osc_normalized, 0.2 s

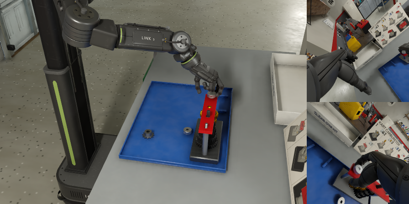R 583 -333 152, 1 0 -100, 100 -4 1, 43, tips 13 14 104, 20 67 105, 6 73 107, -8 34 56, -18 33 51. L 501 -102 486, 0 0 -100, -100 0 0, 81, tips 13 10 103, 18 -89 104, 3 -90 105, -11 -90 102, -24 -88 86. Base. Camera 642 -1303 797, -20 79 -58, 98 22 -4

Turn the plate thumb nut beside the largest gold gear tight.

[0.012, -0.093, -0.003, 0.000, 0.000, 0.000, 0.06, 0.000, 0.000, 0.000, 0.000, 0.000, 0.000, -0.003, -0.007, -0.004, 0.000, 0.000, 0.000, 0.000, 0.000, 0.000, 0.003, 0.000, -0.001, 0.000, 0.000, 0.000, -1.00, 0.000, 0.000, 0.000, 0.000, 0.000, 0.000, 0.000, 0.000, 0.000, 0.000, 0.000, 0.000, 0.000, 0.000, 0.000, 0.000, 0.000, 0.000]
